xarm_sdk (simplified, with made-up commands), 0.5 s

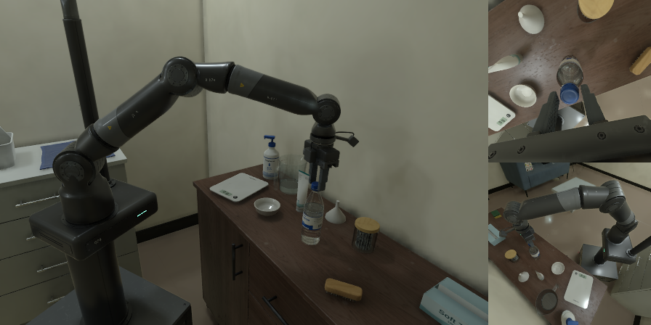R 705 308 208, -1 1 -100, 78 -63 -1, 38. Camera 924 -522 643, -45 80 -41, 87 50 1
arm.set_servo_cartesian([705.0, 308.0, 207.9, -179.4, 0.0, 50.9])
arm.set_gripper_position(291)

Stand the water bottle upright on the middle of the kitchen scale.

arm.set_servo_cartesian([705.0, 308.1, 208.3, -179.4, -0.1, 51.0])
arm.set_gripper_position(497)
